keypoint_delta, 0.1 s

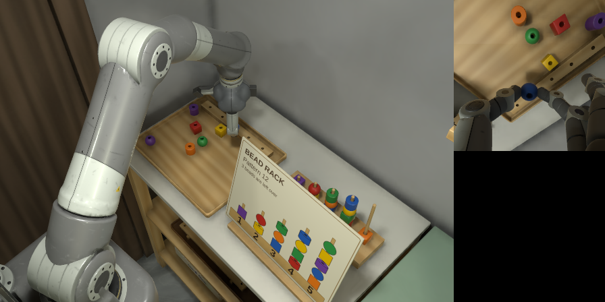R -28 1013 945, 0 100 6, 3 -6 100, 24, tips 0 -25 176, 30 96 176, 0 23 178, -30 106 171. Base. Camera 1116, -4 77 64, 100 5 0

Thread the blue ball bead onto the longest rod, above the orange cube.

R539483459499498513504500483t500510497i500499500m500484495r500499501 B500500500
